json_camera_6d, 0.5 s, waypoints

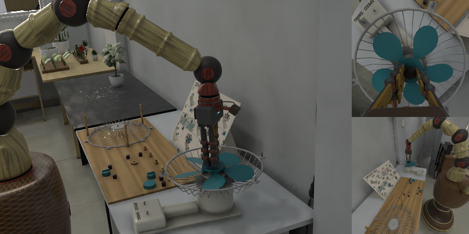R 115 125 1291, 8 94 34, 45 -34 82, 29. Base. Camera 1476, -8 -94 -33
{"arm": {"position": [0.115, 0.125, 1.291], "rotation": [-0.887, -0.086, 0.454, 0.455, -0.341, 0.823], "gripper": 0.029}, "base": [0.000, 0.000, 0.000]}

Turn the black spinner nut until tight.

{"arm": {"position": [0.114, 0.125, 1.291], "rotation": [0.064, -0.348, 0.935, 0.994, -0.056, -0.089], "gripper": 0.000}, "base": [0.000, 0.000, 0.000]}
